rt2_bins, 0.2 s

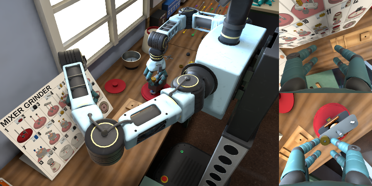R 324 2 134, 0 0 -100, -61 -79 0, 25, tips 18 -21 131, 19 21 131, -19 20 131, -19 -20 131. L 426 358 200, -1 0 -100, -23 -97 0, 43, tips 19 30 131, 19 -30 131, -19 -29 131, -19 30 131. Base. Camera -69 674 815, 42 -57 -70, -81 -58 0

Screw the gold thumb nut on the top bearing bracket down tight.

0 130 131 128 128 128 80 212 128 128 128 128 128 128 128 128 128 128 128 128 128 128 128 128 128 128 156 128 128 128 128 128 128 128 128 128 128 128 128 128 128 128
